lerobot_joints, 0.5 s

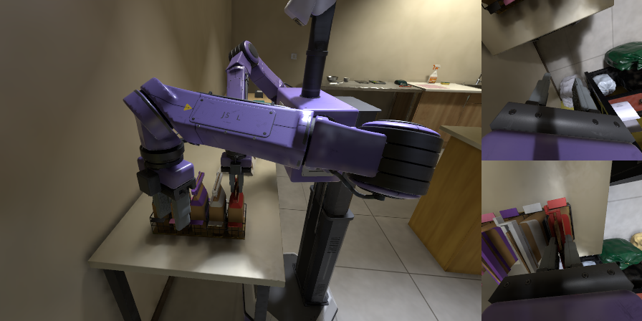R joints 136 -15 64 99 -23 -64 20, 303 141 1004, -1 0 -100, -99 12 1, 16. L joints 170 69 22 104 -29 -116 111, 440 421 1137, 1 0 -100, -78 62 0, 44. Torso joints 785. Base. Camera 330 764 1440, -5 -88 -47, -100 5 2
{"right_j1.pos": 135.8, "right_j2.pos": -15.3, "right_j3.pos": 63.9, "right_j4.pos": 98.6, "right_j5.pos": -23.3, "right_j6.pos": -64.4, "right_j7.pos": 20.3, "right_grip.pos": 17, "left_j1.pos": 169.7, "left_j2.pos": 69.1, "left_j3.pos": 21.5, "left_j4.pos": 104.1, "left_j5.pos": -29.3, "left_j6.pos": -115.6, "left_j7.pos": 110.9, "left_grip.pos": 47, "t1.pos": 785.4, "forward.pos": 0.0, "left.pos": 0.0, "turn_left.pos": 0.0}

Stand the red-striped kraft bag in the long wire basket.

{"right_j1.pos": 135.8, "right_j2.pos": -10.9, "right_j3.pos": 65.7, "right_j4.pos": 99.5, "right_j5.pos": -21.0, "right_j6.pos": -65.7, "right_j7.pos": 18.5, "right_grip.pos": 0, "left_j1.pos": 169.7, "left_j2.pos": 69.1, "left_j3.pos": 21.5, "left_j4.pos": 104.1, "left_j5.pos": -29.3, "left_j6.pos": -115.6, "left_j7.pos": 110.9, "left_grip.pos": 47, "t1.pos": 785.4, "forward.pos": 0.0, "left.pos": 0.0, "turn_left.pos": 0.0}
